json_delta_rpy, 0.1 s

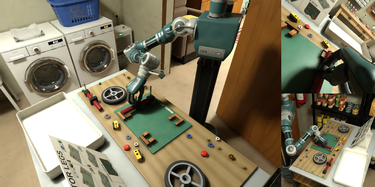R 470 -254 71, 5 -1 -100, 91 -41 5, 14, tips 15 33 124, 24 62 125, 6 62 125, -10 43 56, -22 42 51. Base. Camera 1060 118 703, -67 -39 -64, -47 88 -5

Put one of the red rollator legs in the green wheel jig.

{"arm": {"position": {"x": 0.5, "y": 0.0, "z": -2.6}, "rotation": {"roll": 0.3, "pitch": 0.4, "yaw": 0.2}, "grip": 0.01}}
